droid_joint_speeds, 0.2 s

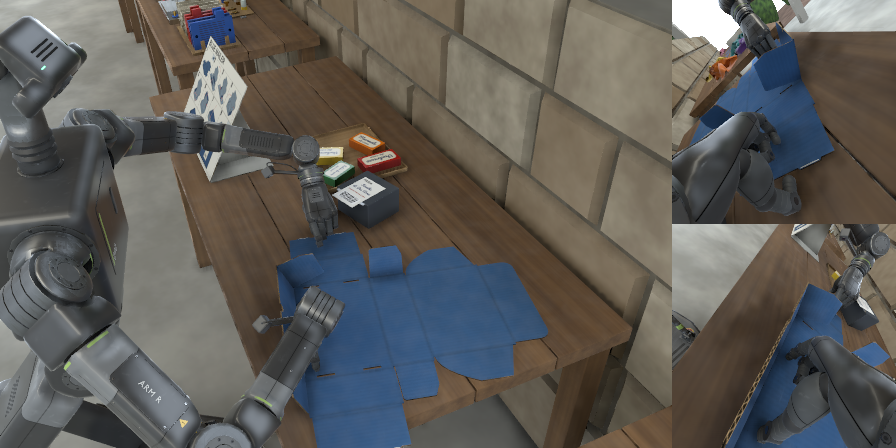R joints 42 35 -57 102 74 -66 -40, 391 -62 14, 1 1 -100, 3 100 1, 69, tips 15 -12 122, 15 101 125, 6 44 75, -10 40 66, -21 39 60. L joints 48 51 -58 74 111 -69 -84, 462 271 4, 1 -12 -99, -3 99 -12, 30, tips 16 -16 107, 16 -77 108, 6 -44 74, -10 -40 66, -21 -39 60. Torso joints 294. Base. Camera 322 -920 973, 13 78 -61, 98 -20 -6

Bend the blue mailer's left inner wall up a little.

[0.00, 0.00, 0.00, -0.01, 0.00, 0.00, 0.00, 0.43, 0.000, 0.000, 0.000, 0.000, 0.000, 0.000, 0.000, 0.000, 0.000, 0.000, 0.000, 0.000, 0.000, 0.000, 0.000, -0.04, -0.05, 0.00, -0.05, -0.02, 0.04, -0.04, 0.69, 0.000, 0.000, 0.000, 0.000, 0.000, 0.000, 0.000, 0.000, 0.000, 0.000, 0.000, 0.000, 0.000, 0.000, 0.000, 0.000, 0.000, 0.001, 0.00]
